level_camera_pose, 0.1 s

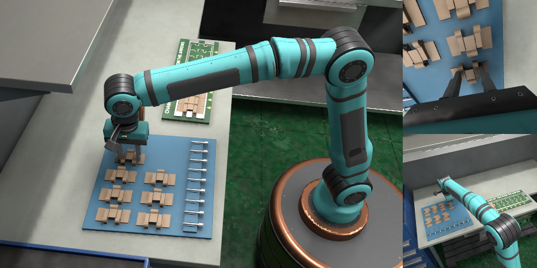R -159 871 718, 0 100 0, -100 0 5, 40. Camera 896, 4 73 68, 100 -5 0
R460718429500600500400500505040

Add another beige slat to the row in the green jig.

R460717429500600500400500505030
